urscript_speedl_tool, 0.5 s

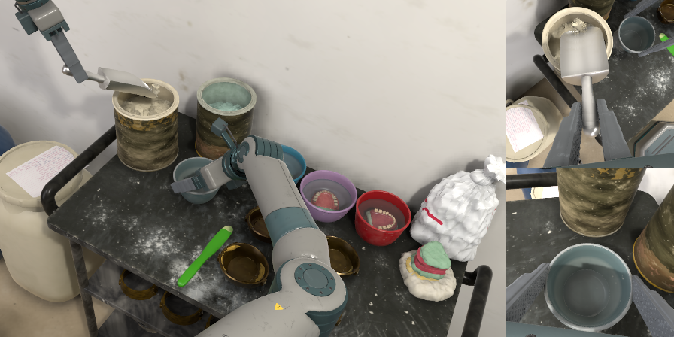R -31 900 872, -45 74 49, 74 0 68, 110. L -288 691 936, 33 94 3, 51 -15 -84, 21. Camera 961, 7 70 71, 99 -10 0

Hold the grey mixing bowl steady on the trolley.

speedl(in_tool([0.000, 0.000, 0.000, 0.00, 0.00, 0.00]), a=5) # right
rq_move(48) # right
speedl(in_tool([-0.006, -0.001, -0.006, 0.00, 0.02, 0.00]), a=5) # left
rq_move(255) # left
